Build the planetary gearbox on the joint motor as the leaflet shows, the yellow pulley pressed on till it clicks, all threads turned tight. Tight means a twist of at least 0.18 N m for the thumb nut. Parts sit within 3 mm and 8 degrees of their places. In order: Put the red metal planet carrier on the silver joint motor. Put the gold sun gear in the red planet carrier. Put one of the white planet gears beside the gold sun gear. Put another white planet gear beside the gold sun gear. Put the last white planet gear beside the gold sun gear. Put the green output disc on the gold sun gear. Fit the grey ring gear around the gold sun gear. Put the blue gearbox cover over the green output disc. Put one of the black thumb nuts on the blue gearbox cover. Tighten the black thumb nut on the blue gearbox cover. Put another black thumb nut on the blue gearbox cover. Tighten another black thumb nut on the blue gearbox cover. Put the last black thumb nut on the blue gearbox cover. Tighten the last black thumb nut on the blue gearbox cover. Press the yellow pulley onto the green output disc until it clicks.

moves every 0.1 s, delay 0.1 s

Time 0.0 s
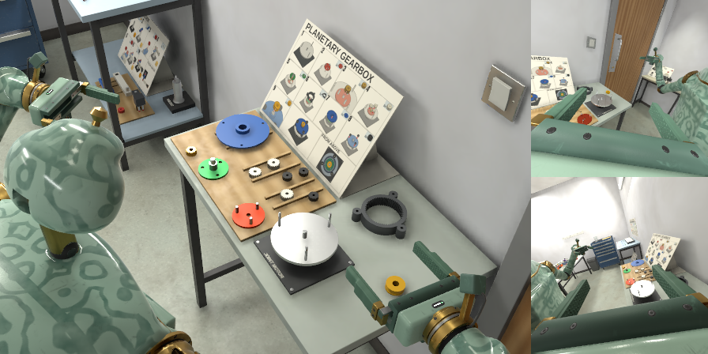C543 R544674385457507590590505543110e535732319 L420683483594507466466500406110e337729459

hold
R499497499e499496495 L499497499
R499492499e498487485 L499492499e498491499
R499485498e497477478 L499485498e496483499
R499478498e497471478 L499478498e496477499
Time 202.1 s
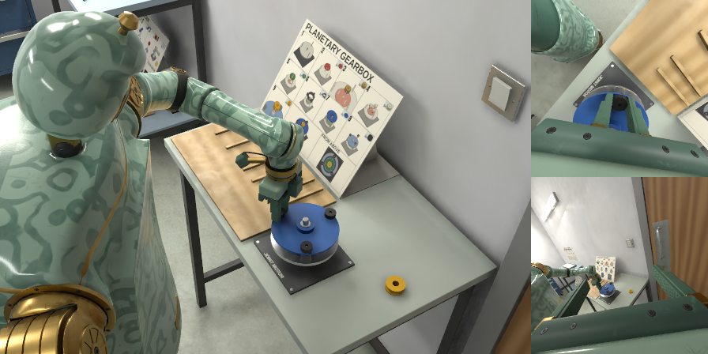C543 R535639316533507594594505467110e463683263 L510745474501600500557500582024e451690516

L501499500500560500500
L501499500500560500500
L501499500500560500500e499503498
L501499500500561500500
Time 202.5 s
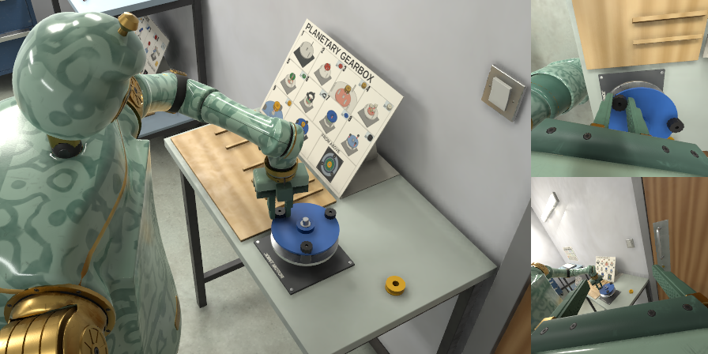C543 R535639316533507594594505467110e463683262 L510745474501600500599499510024e450691515

L501499500500560500500
L501499500500560500500e500503498
L501499500501560500500
L501499500501560500500
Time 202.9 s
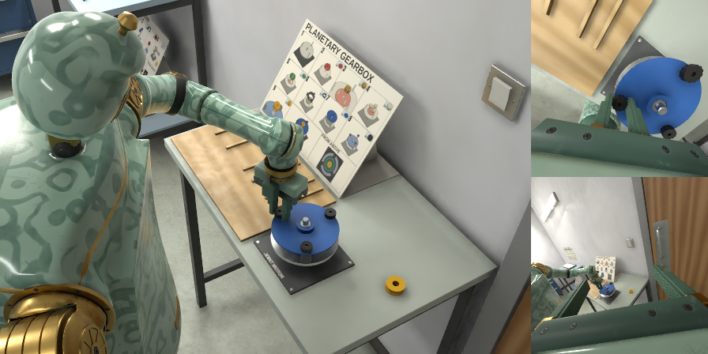C543 R535639316533507594594505467110e463683263 L510745474501600500571499430024e450692515

L501499500500560500500e499503497
L501498500500560500500
L501498500500559500500
L501498500500560500500e500504498
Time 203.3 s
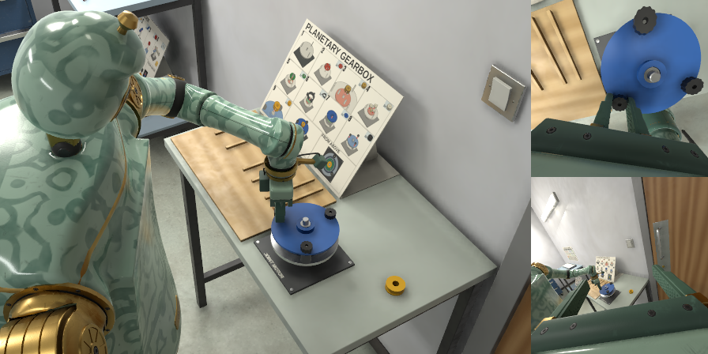C543 R535639316533507594594505467110e463683263 L510745474501600500493500400024e449693514

L501498500501561500500
L501498500501557500500
L501498500500539500500
L501498500500520500510e500503498
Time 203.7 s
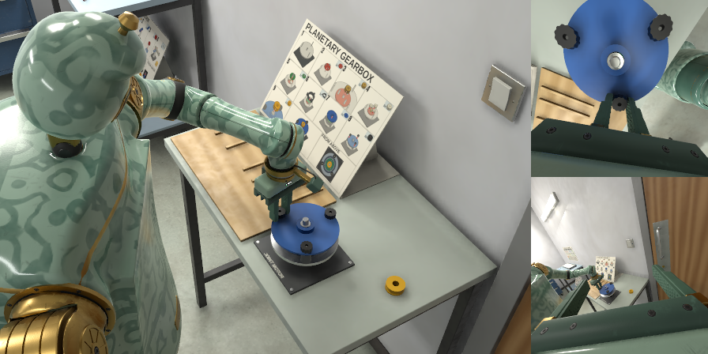C543 R535639316533507594594505467110e463683263 L510745474501600500416500446024e449694513

L501498500500504500500
L500500500500492500500
L499500500500472500500
L499500500500453500500
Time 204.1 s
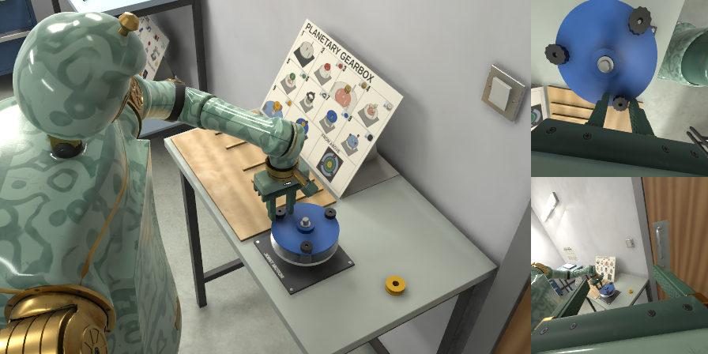C543 R535639316533507594594505467110e463683262 L511745474501600500413501450034e449695513

L499500500500444500500e500498501
L500500500500442500500
L500500500500442499500
L500499500500442499500e500497502
